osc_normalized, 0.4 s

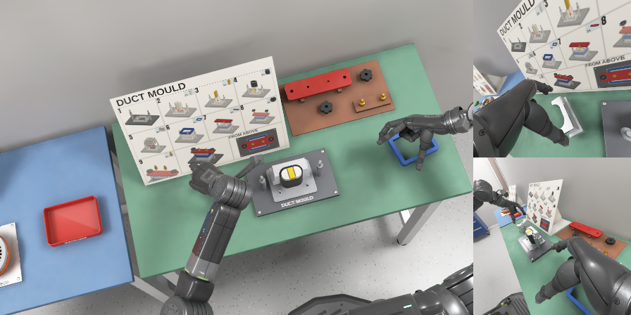R 385 -364 141, -25 70 -67, 94 34 0, 96, tips 15 -11 123, 24 103 125, 6 105 125, -10 40 66, -22 39 60. L 568 78 107, 1 0 -100, -96 -30 -1, 96, tips 15 12 123, 24 -104 125, 6 -105 126, -10 -40 66, -21 -39 60. Base. Camera 45 136 1641, 34 -9 -94, -49 -87 -10

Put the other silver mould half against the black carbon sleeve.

[0.001, 0.002, -0.002, 0.000, 0.000, 0.000, -1.00, 0.000, 0.000, 0.000, 0.000, 0.000, 0.000, 0.000, 0.000, 0.000, 0.000, 0.000, 0.000, 0.000, 0.000, 0.000, 0.000, -0.003, -0.092, 0.002, 0.002, 0.014, -1.00, 0.000, 0.000, 0.000, 0.000, 0.000, 0.000, 0.000, 0.000, 0.000, 0.000, 0.000, 0.000, 0.000, 0.000, 0.000, 0.000, 0.000, 0.000]
